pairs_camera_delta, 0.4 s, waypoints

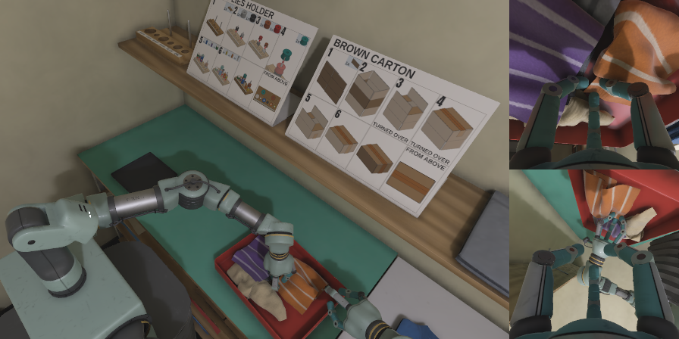R 215 342 882, -39 -18 90, -90 28 -34, 35, tips 0 -26 147, 22 13 146, -22 12 146. L 78 366 1079, 4 77 64, 97 -17 16, 20, tips 0 18 146, 15 -9 146, -16 -9 146. Base. Camera 1043, 6 -70 -71

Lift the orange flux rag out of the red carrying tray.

R: position x=+0 y=+0 z=+0 rotation rx=+0.0 ry=-0.1 rz=-0.1 grip=+1 thumb thumb_x=+0 thumb_y=+1 thumb_z=+0 index index_x=+0 index_y=+0 index_z=+0 middle middle_x=+1 middle_y=+0 middle_z=+0 | L: position x=+0 y=+1 z=+0 rotation rx=-0.2 ry=+0.1 rz=-0.1 grip=-7 thumb thumb_x=+0 thumb_y=-4 thumb_z=+0 index index_x=-3 index_y=+3 index_z=+0 middle middle_x=+4 middle_y=+2 middle_z=+0 | base forward=+0 left=+1 turn_left=+0.0
